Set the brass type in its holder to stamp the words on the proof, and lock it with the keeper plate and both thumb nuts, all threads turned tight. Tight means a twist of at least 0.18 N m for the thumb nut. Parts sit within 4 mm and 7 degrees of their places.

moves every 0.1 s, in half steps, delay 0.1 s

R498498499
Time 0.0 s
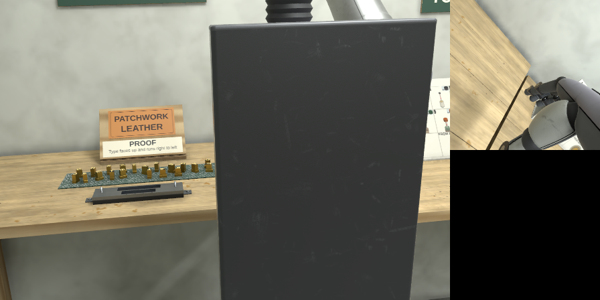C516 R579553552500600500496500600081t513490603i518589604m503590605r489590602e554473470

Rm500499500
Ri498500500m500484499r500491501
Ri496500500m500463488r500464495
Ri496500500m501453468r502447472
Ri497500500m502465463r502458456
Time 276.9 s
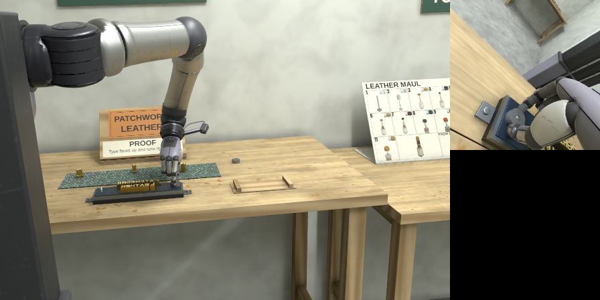C516 R468599528499600493491493401010t511524604i513555605m506537553r491536547e482507503

R498498499500516500500
R498498499500516500500
R498498499501516498500t511530487
R497498497501516498500
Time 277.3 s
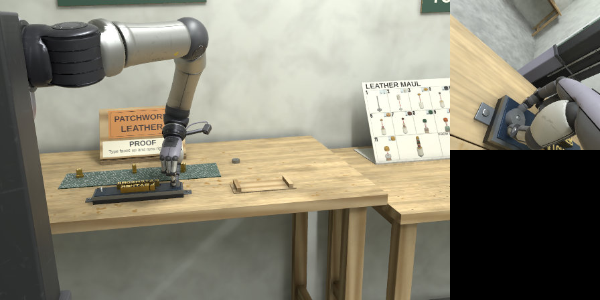C516 R468599528498600493483493402010t510524604i513555605m506537553r491536547e483508502

R497498497500516500500
R498498499500516500500
R498498499500516500500
R498498499500516500500
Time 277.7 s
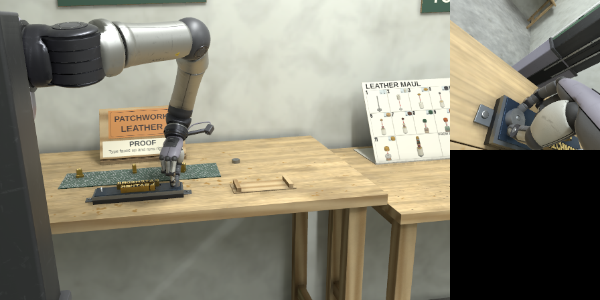C516 R468599528498600493475493403010t510524604i514555605m506537553r491536547e484508501

R498498499500516500500t512530486
R498498499500516500500
R498498499500516500500
R497498497500518500500
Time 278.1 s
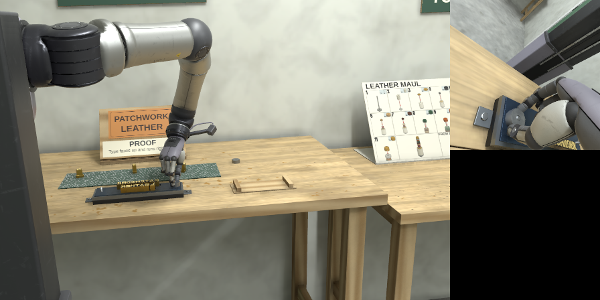C516 R468599528497600494468493406010t510524604i514555605m506537553r491536547e485508500

R494498501500516500500t505528487
Rt493518492i505474488
Rt493504500
hold
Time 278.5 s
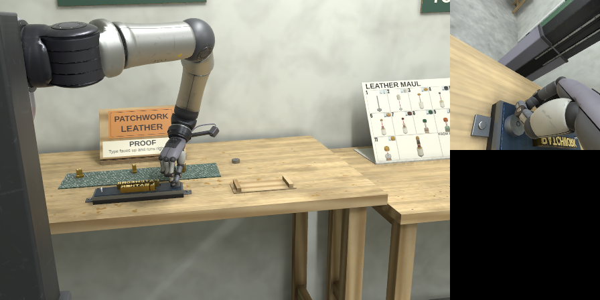C516 R468599526497600493460493409000t522549594i514548603m506537553r491536547e486509499

Rt495503500i505476488
Rt495503499
hold
Rt495503498
R497500503500500500500t494498502i504481492m500501498r500501499
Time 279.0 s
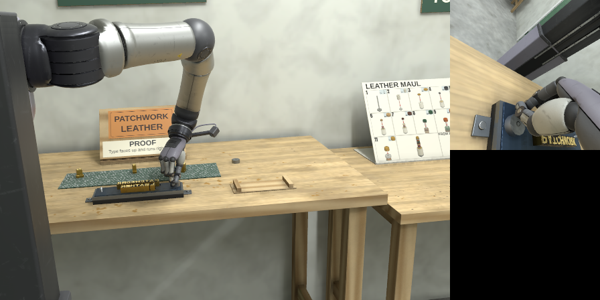C516 R468599526497600493459492409000t521550595i513549604m506537553r491536547e486509499

Rt493491505i502489496r500501498
Rt492484507i500497499m500501498
Rt493482507i500501501m500500501r500500501
Rt493484506m500499503r500499503
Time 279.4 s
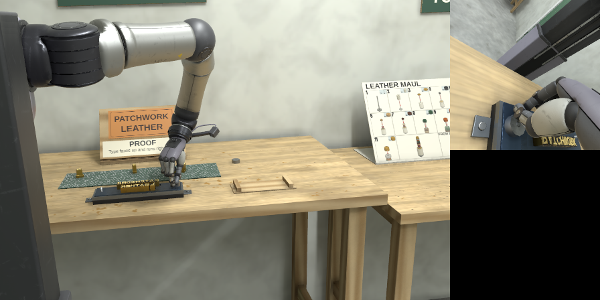C516 R468599526497600493459492409000t521546597i513549604m506538551r491537545e487508499

Rm500500502
R499500507t493483506i500501499m500500502r500499504
R499498507t493478507i499507500m499499506r500498505
R499494507t493474507i499510500m499499508r500498506
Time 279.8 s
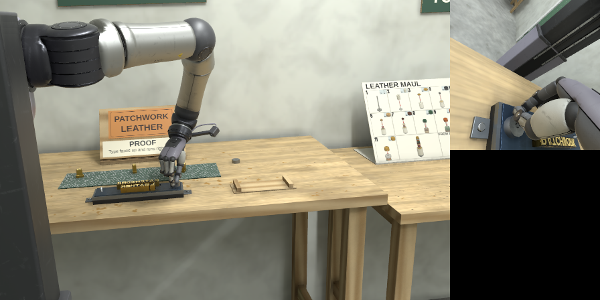C516 R468599526497600492459492409000t519544598i513551605m506538554r491535549e487508499

R498490509t494472506i500509500m500500504r500499505
R499488514t493469506i500505500m500500502
R499492517503496500500t494472503m500500502
R499494514503482500500t495476501m500500503
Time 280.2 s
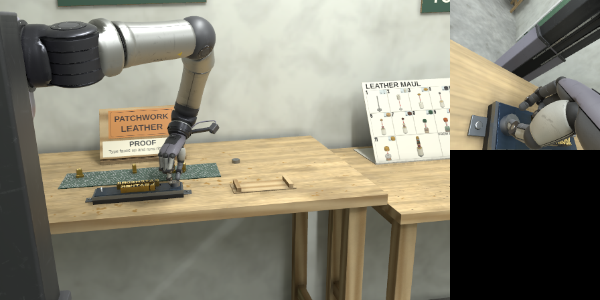C516 R468597527497600493459492409014t514522604i513561605m505537560r491534555e487507498

R496496507501464498500t499496500m500500502
R497496500501436498500t502507500
R497496497501414498500t502510500
R497498500500400500500
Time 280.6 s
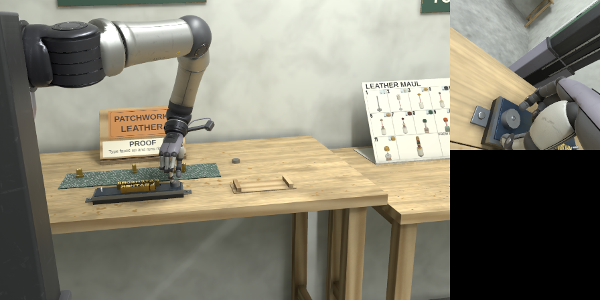C516 R468597528499600494480493402024t512512604i513561605m505537562r491534555e484507501

R497498500500394500500
R497498500500392500500
R498498499500392500500
R498498499500392500500
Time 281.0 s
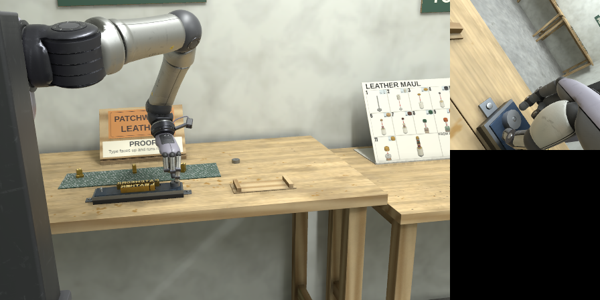C516 R468597529502600494537494407019t512517604i513561605m505537562r491534555e479504505

R498498499500394500500
R496498499500408500500
R497498497501428498500
R497498497501454498500
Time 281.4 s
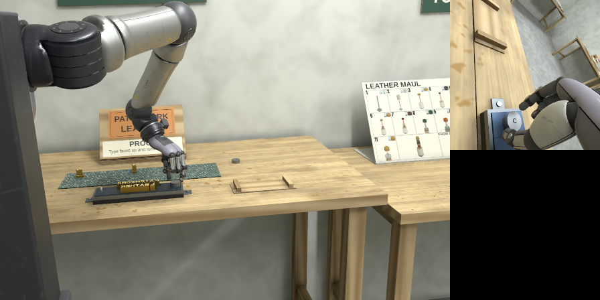C516 R468596529505600496581494442019t512517604i513561605m505537562r491534555e477499506

hold
R498498499
hold
hold
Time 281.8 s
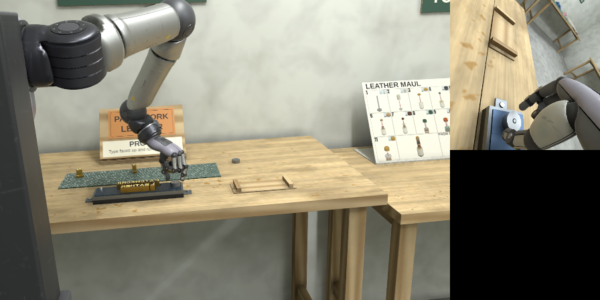C516 R468596529506600498589494454019t512517604i513561605m505537562r491534555e476497506

hold
hold
hold
R498498496
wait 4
R497506497
R497510495497500500500
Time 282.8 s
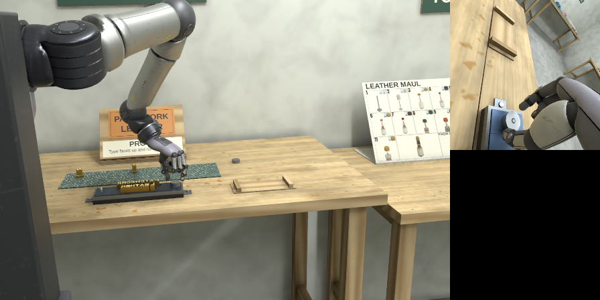C516 R468596528506600497589494454019t512517604i513561605m505537562r491534555e476497506

R497514495
R497512497
R498508499
hold
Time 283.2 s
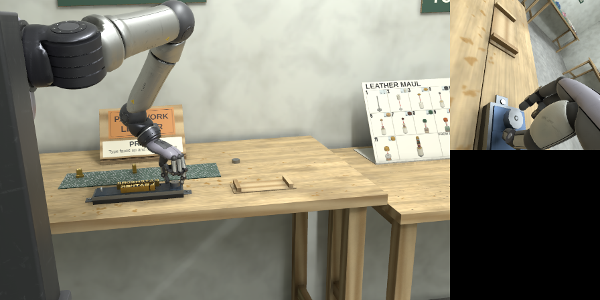C516 R467599528506600496589493454019t512517604i513561605m505537562r491534555e475499506

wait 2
R498498499500498500500t500502500i500496500
R498498499501496498500t500503500i500495500
Rt500503500i500495500
Rt500504500i500495500
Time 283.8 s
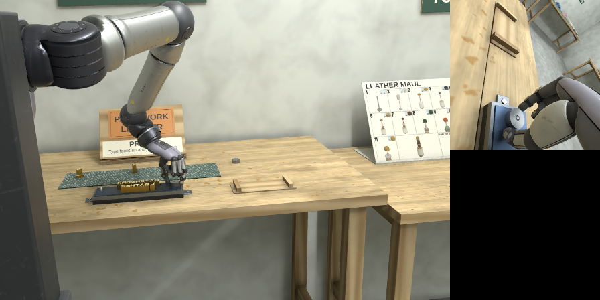C516 R468599528506600496589493455017t513518604i513558605m505537562r491534555e475499507

Rt500504500i500499500
Rt500504500
R497498500500504500500i501493498
R498498499500508500500t502515496i503481494m500500498r500500498
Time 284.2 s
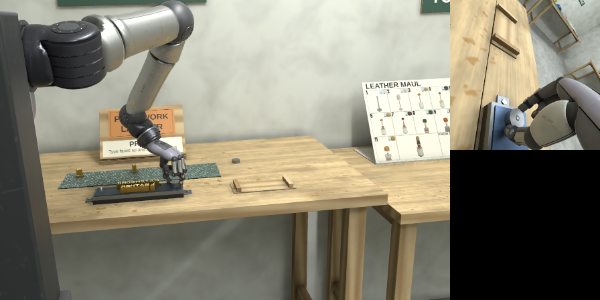C516 R468599528506600497590493456013t513522604i513557606m505537562r491534555e475499507

R498500499500512500500t503525490i505471488m500500497
R497498500500514500500t503528488i505470486r500500497
R497498500500514500500t503529488i505470486m500500497
R497498500500514500500r500500498
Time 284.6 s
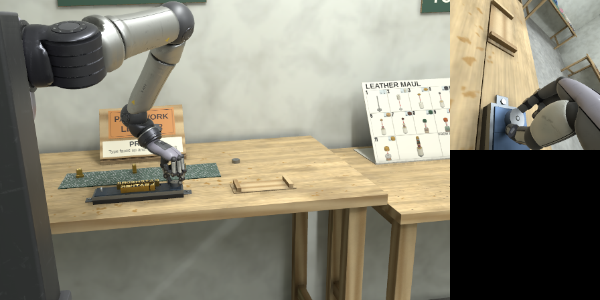C516 R468599528506600496586493450010t512523604i513555605m505537559r491534552e475499507

R498498499500514500500t504528488m500500497r500500498
R498498499500514500500r500500498
R498498499500514500500
R498498499500514500500m500500498r500501498
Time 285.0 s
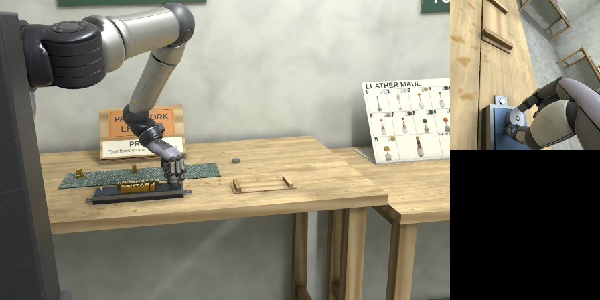C516 R468599528505600496582493444010t511523604i514554605m505537556r491534550e475500507

R498498499500514500500
R498498499500514500500
R498498499500514500500t506528488m500501498r500501498
R498498499500514500500
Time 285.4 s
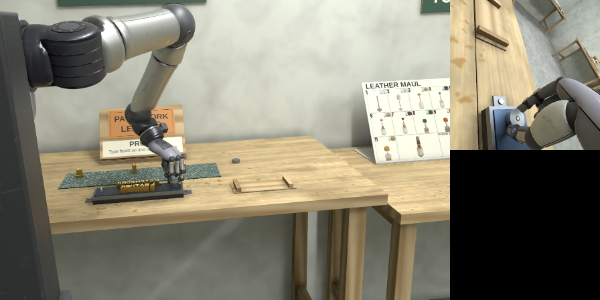C516 R468599528505600495578493438010t511523604i514554605m505537555r491535549e476500507

R498498499500514500500
R498498499500514500500
hold
hold
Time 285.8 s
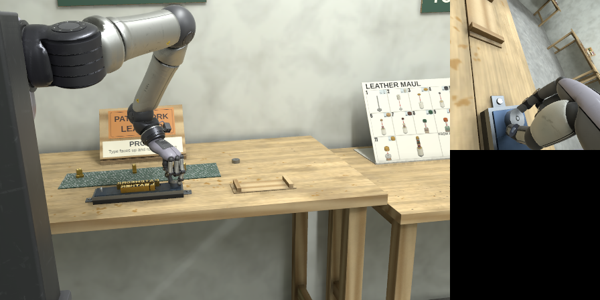C516 R468599528505600495573493432010t512523604i514554605m505538553r491536547e476501507

hold
hold
R498498499500506500500t507528488
R498498499500510500500
R498498499501514498500
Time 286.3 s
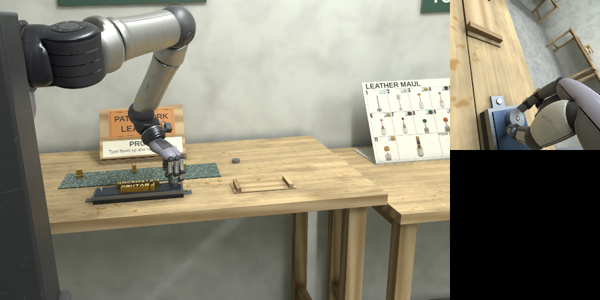C516 R468599528504600495572493431010t512523604i514554605m505538553r491536547e476501507

R498498499501514498500
R498498499500514500500
R498498499500514500500
R498498499500514500500
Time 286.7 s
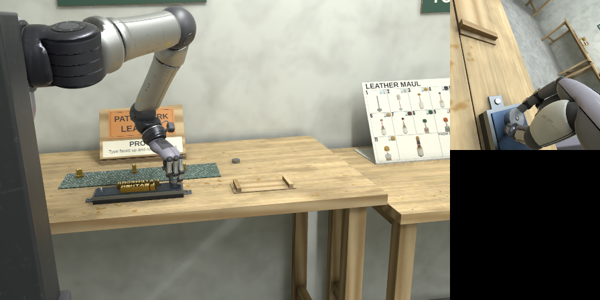C516 R468599528504600495566493425010t514523604i513554605m505538553r491536547e476502506

R498500499500514500500
R500500500500514500500
R500498500500514500500
R500498500500514500500
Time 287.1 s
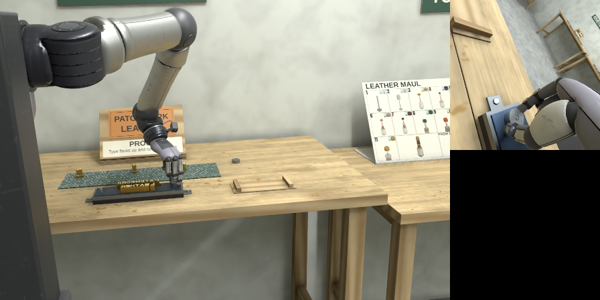C516 R468599528504600494560493421010t514523604i513554605m505538553r491536547e477502506

R498498499500514500500
R498498499500514500500
R498498499501514498500
R500498500501510498500
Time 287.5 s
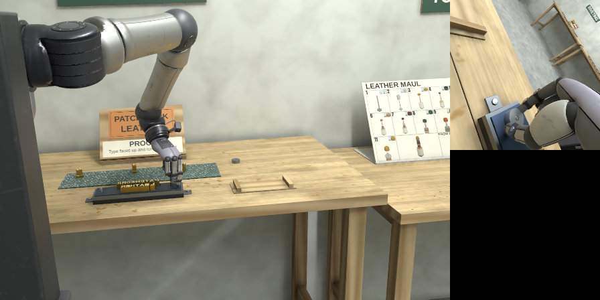C516 R468599528503600494553493416010t514523604i513554605m505538553r491536547e477503506

hold
hold
hold
R498498499500506500500
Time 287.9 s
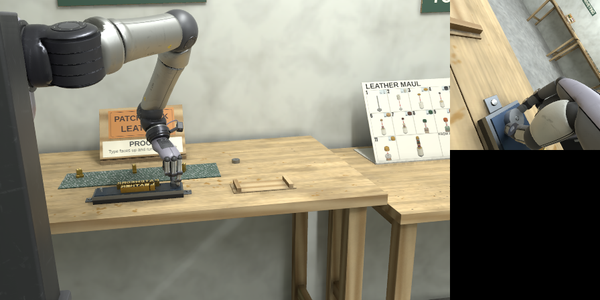C516 R468599528503600494550493414010t514523604i513554605m505538553r491536547e477503506

R498498499500510500500
R498498499500514500500
R498498499500514500500
R498498499500514500500
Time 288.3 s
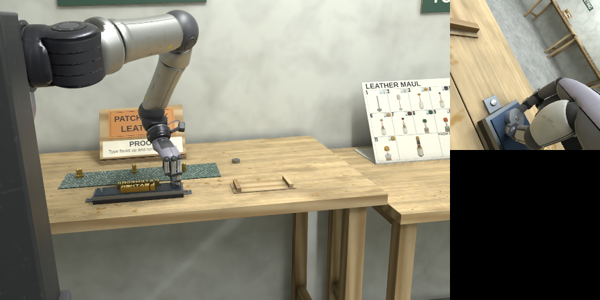C516 R468599528503600494546493411010t513523604i514554605m505538553r491536547e478504506

R498498499500514500500
R498498499500514500500
R498498499500516500500
R498498499500516500500
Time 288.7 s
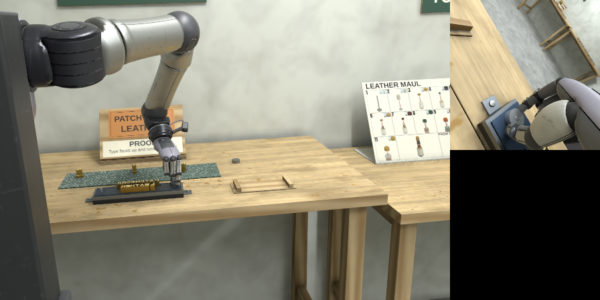C516 R468599528502600494538493408010t512523604i514554605m505538553r491536547e478504506

R498498499500516500500
R498498499500514500500
R498498499500514500500
R497498500500514500500
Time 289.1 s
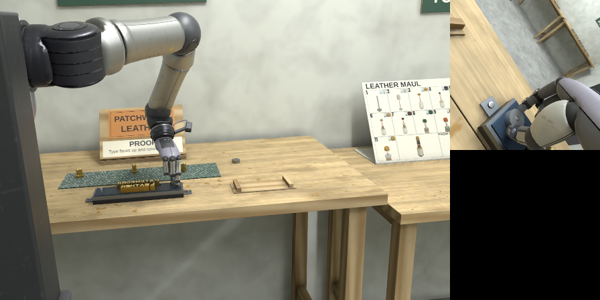C516 R468599528502600493531493405010t510523604i514554605m505538553r491536547e479505505

R496498499500514500500t509529487
hold
R496498499500506500500
hold
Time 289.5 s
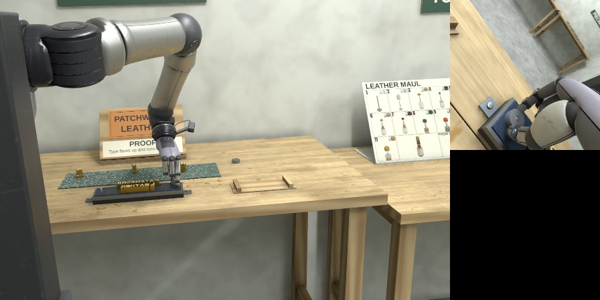C516 R468599528501600493525493404010t510523604i514554605m505538553r491536547e479505505

Rt511529487i504471486
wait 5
Rt512529487
hold
hold
R498498499
hold
hold
Rt513530487i505472487
hold
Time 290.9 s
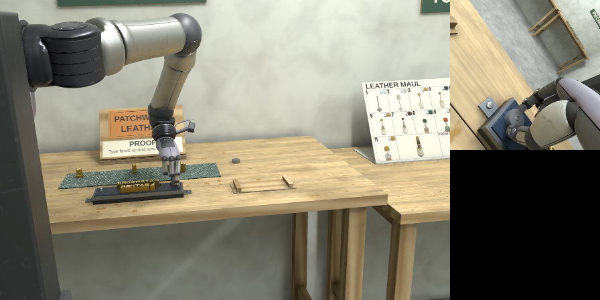C516 R468599528501600493525493403010t511523604i514554605m505538553r491536547e479505505

hold
R497498500500494500500t507516495i502485495
R497498500500486500500t499500500i501500500
R497498500500482500500t500499500i501501500
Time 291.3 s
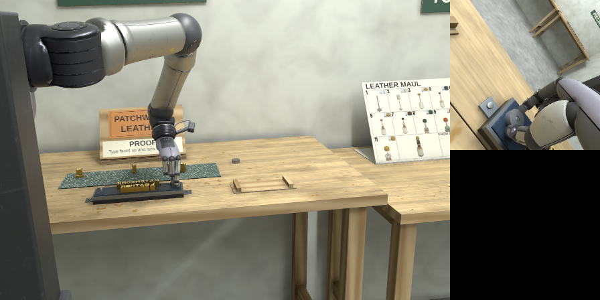C516 R468599528501600493527493404011t511522604i513555605m505538553r491536547e479505505

R497498500501482498500t500498500i501502500
Rt500497500i500503500
R498498499500488500500t501496500i500504500m500499502r500499502
R498496499500468500500t501497500m500499505r500499504
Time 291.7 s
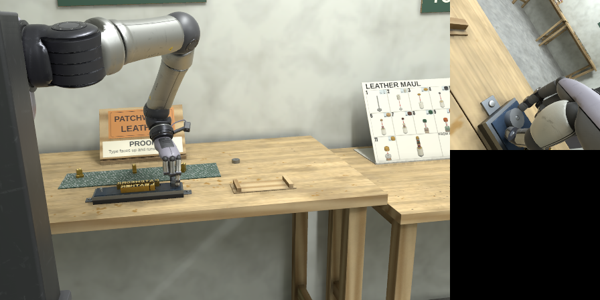C516 R468599528502600494535493407016t511519604i513558606m505538553r491536547e478505506

R497496497500444500500t501499500m500499506r500498505
R497496497500422500500i499500499m500500506r500499505
R497496497500414500500i499499500m500500504r500500504
R498498499500416500500t501501500m500500503r500500503
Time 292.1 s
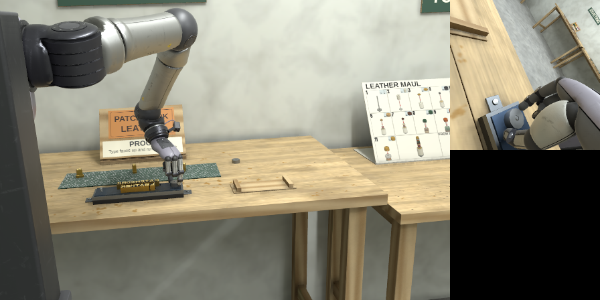C516 R468599528504600494562493422018t512518604i513560605m506537560r491534553e477503506

R498502499500424500500
R498502499500446500500
hold
hold
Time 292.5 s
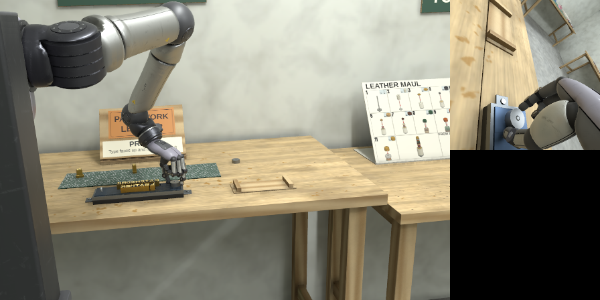C516 R468599528505600496587494451017t513518604i513560606m506536562r491534555e475499507

hold
hold
Rt500503501i500494500
Rt500504501
R498498499501502498500t500504500i500493500
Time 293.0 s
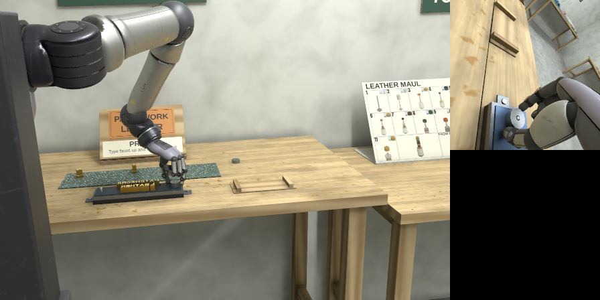C516 R468599528505600496588494454016t513519604i513559606m506536562r491534555e475499507

Rt500506499i500498499
Rt500506499i501492498
Rt501517495i503481494m500500498r500500498
R498498499500504500500t503527489i506471487m500500497
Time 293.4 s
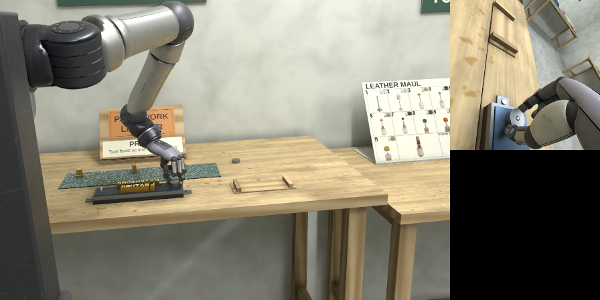C516 R468599528506600497588493453011t513522605i512556606m506537562r491534555e475499507

R498498499500508500500t503530487i506468485r500500497
R498498499500512500500m500500497
R498498499500514500500r500500498
R498498499500514500500m500500497r500500498
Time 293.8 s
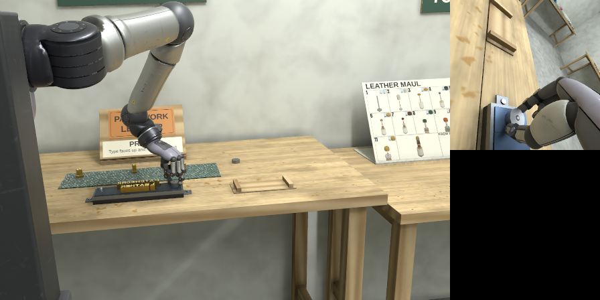C516 R468599528506600496586493449009t513524604i513555606m506537558r491534552e475499507

R498498499500514500500t504529487r500500498
R498498499500514500500
R498498499500514500500m500500498r500501498
R498498499500514500500
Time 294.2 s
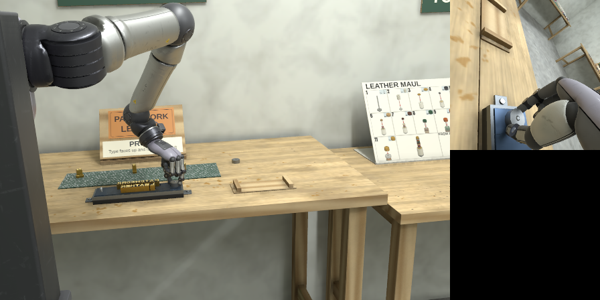C516 R468599528505600496582493442009t511524604i513555606m506537556r491534550e475500507

R498498499500514500500
R497498497500514500500t506530487m500501498r500501498
R497498497500514500500
R497498497500514500500
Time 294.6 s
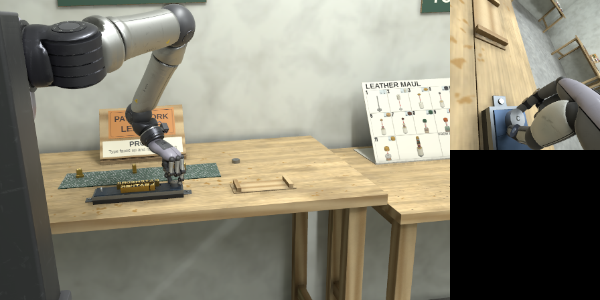C516 R468599528505600495577493436010t510524604i514554606m506537554r491535548e476500507

R497498497500514500500t508530487i505469485r500501500
R497498497500514500500
R497498497500514500500
hold
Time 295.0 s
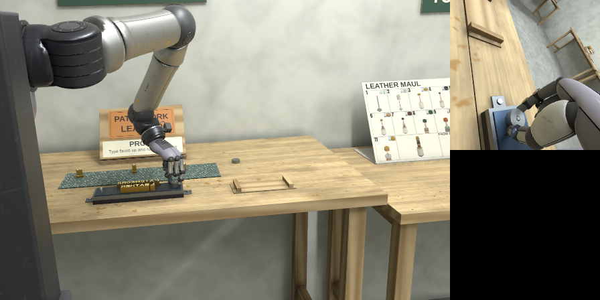C516 R468599528505600495572493431010t509524604i514554606m506538553r491536547e476501507

Rt510530487
hold
hold
R497498497500506500500
R497498497500510500500t511530487i505470485
